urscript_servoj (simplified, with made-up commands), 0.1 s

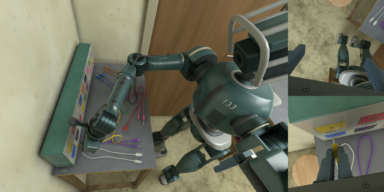R joints 91 9 -95 65 65 -77 75, 638 -41 135, 47 -12 -88, -24 -97 0, 8. L joints 158 52 -117 98 -47 112 -135, 340 279 445, 0 0 -100, 0 -100 0, 110. Torso joints 413. Base. Camera 560 215 740, -33 -56 -76, -93 34 15
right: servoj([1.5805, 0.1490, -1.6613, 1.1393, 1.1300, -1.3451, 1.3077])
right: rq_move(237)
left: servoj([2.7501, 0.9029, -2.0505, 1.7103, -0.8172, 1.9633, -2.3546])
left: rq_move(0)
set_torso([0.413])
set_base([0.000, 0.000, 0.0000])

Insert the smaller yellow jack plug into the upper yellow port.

right: servoj([1.5792, 0.1449, -1.6600, 1.1233, 1.1315, -1.3411, 1.2973])
right: rq_move(255)
